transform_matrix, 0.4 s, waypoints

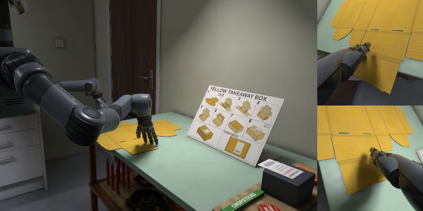R 505 -248 823, -24 -19 -95, 76 57 -31, 29, tips 58 103 74, 33 143 97, 6 155 100, -22 144 97. L 535 268 821, -22 19 -96, -73 62 29, 29, tips 58 -103 74, 33 -143 96, 6 -154 101, -22 -144 96. Base. Camera -49 -1102 1261, 58 78 -23, 80 -60 2
right matrix: -0.597 0.764 -0.244 0.505 0.802 0.566 -0.191 -0.248 -0.008 -0.310 -0.951 0.823; gripper: 0.029; thumb: 0.058 0.103 0.074; index: 0.033 0.143 0.097; middle: 0.006 0.155 0.100; ring: -0.022 0.144 0.097
left matrix: -0.649 -0.728 -0.221 0.535 -0.761 0.622 0.185 0.268 0.002 0.288 -0.958 0.821; gripper: 0.029; thumb: 0.058 -0.103 0.074; index: 0.033 -0.143 0.096; middle: 0.006 -0.154 0.101; ring: -0.022 -0.144 0.096
base: 0.000 0.000 0.000

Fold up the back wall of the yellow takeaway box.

right matrix: -0.621 0.742 -0.255 0.451 0.784 0.588 -0.197 -0.256 0.004 -0.322 -0.947 0.820; gripper: 0.027; thumb: 0.057 0.103 0.074; middle: 0.006 0.150 0.105
left matrix: -0.621 -0.745 -0.243 0.463 -0.783 0.595 0.179 0.261 0.011 0.302 -0.953 0.818; gripper: 0.027; index: 0.033 -0.142 0.097; middle: 0.006 -0.151 0.104; ring: -0.022 -0.144 0.097
